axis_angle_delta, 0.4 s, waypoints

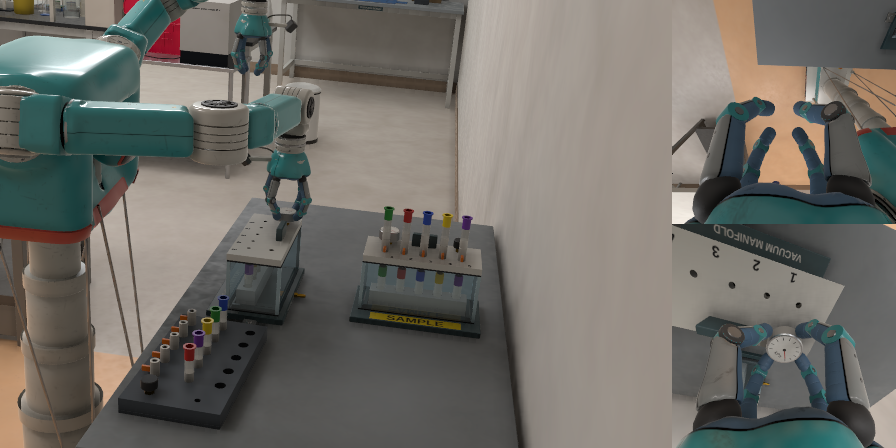R 451 38 973, 0 0 -100, 56 83 0, 39, tips 0 -26 123, 26 0 123, 0 27 123, -26 0 123. L 321 440 1171, -1 -1 -100, 66 -75 0, 33, tips 0 23 123, 23 0 123, 0 -23 123, -23 0 123. Base. Camera 564 -1541 1555, -1 93 -36, 100 4 8

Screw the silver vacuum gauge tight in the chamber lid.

right position: 0.0 0.0 -0.1; rotation: 0.00 0.01 -1.00 12.5; gripper: 2.2; thumb: 0.0 0.6 -0.2; index: -0.9 0.0 -0.3; middle: 0.0 -0.8 -0.3; ring: 0.9 0.0 -0.3
left position: 0.0 0.0 0.0; gripper: 3.2; thumb: 0.0 0.0 0.0; index: 0.1 0.0 0.0; middle: 0.0 0.0 0.0; ring: 0.0 0.0 0.0
base: 0.0 0.0 0.0
